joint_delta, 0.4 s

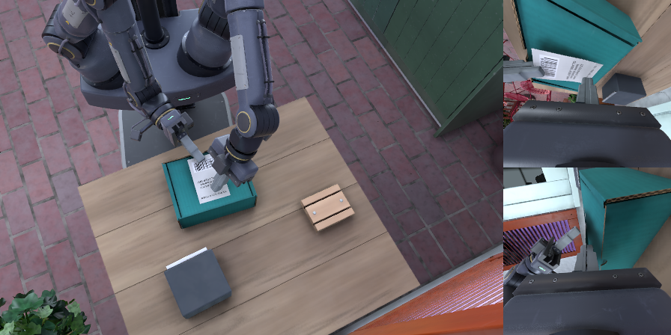R joints -60 52 -25 134 11 -70 -84, 444 78 99, 85 50 -16, -17 -2 -99, 0. L joints -32 31 -36 94 32 49 -82, 531 109 116, 23 -44 -87, 89 46 1, 0. Torso joints 416. Base. Camera 901 82 1073, -39 11 -92, 19 98 4

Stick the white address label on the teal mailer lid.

R500500500499500500500499 L499528505512533468478500 B500500500
